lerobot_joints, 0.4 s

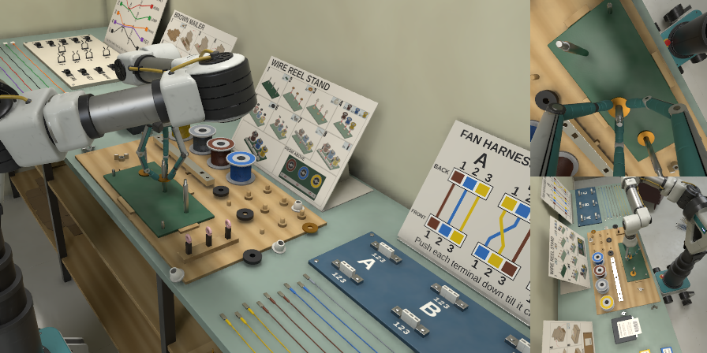R joints 115 39 -105 135 99 -77 -21, 433 -64 68, -1 2 -100, -41 91 2, 24, tips 0 -17 198, 17 10 199, -15 10 199. Torso joints 268. Base. Camera -113 -1109 747, 55 66 -50, 78 -62 5
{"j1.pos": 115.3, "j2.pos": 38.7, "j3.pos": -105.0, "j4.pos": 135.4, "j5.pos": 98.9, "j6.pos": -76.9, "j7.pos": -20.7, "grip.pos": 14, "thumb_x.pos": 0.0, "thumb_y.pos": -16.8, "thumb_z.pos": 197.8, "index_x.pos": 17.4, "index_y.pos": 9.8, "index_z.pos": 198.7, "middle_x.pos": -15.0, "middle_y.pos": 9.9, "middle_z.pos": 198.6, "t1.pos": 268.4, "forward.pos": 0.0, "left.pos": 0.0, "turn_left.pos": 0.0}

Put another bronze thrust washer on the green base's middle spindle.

{"j1.pos": 111.2, "j2.pos": 38.4, "j3.pos": -108.0, "j4.pos": 135.9, "j5.pos": 92.4, "j6.pos": -74.9, "j7.pos": -19.2, "grip.pos": 5, "thumb_x.pos": 0.0, "thumb_y.pos": -13.8, "thumb_z.pos": 196.3, "index_x.pos": 8.8, "index_y.pos": 4.8, "index_z.pos": 195.2, "middle_x.pos": -7.5, "middle_y.pos": 4.4, "middle_z.pos": 195.1, "t1.pos": 268.4, "forward.pos": 0.0, "left.pos": 0.0, "turn_left.pos": 0.0}
